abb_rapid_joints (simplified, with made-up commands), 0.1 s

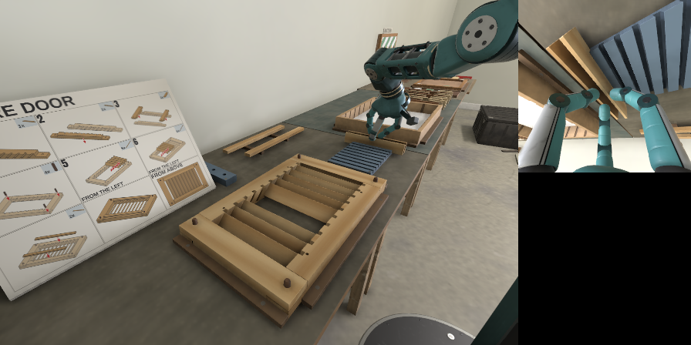R joints 63 23 59 -40 -84 -51, 225 -457 57, 9 -35 -93, 100 3 9, 20, tips 0 -18 152, 16 9 152, -16 9 153. Torso joints 835. Base. Camera 475 393 357, 15 -86 -48, -99 -16 -2
MoveAbsJ [62.6,23.1,58.8,-39.9,-84.0,-51.1], v10, fine, tool0;
g_MoveTo 20.5;
Set_thumb [0.0,-18.4,152.2];
Set_index [16.0,9.3,152.3];
Set_middle [-16.2,9.4,152.7];
Set_torso [835.1];
Set_base [0.0,0.0,0.0];

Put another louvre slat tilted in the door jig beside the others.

MoveAbsJ [62.6,23.4,57.4,-40.0,-83.2,-50.4], v60, fine, tool0;
g_MoveTo 20.9;
Set_index [16.7,9.2,151.9];
Set_middle [-16.0,9.4,152.7];
Set_base [-0.2,0.0,0.0];
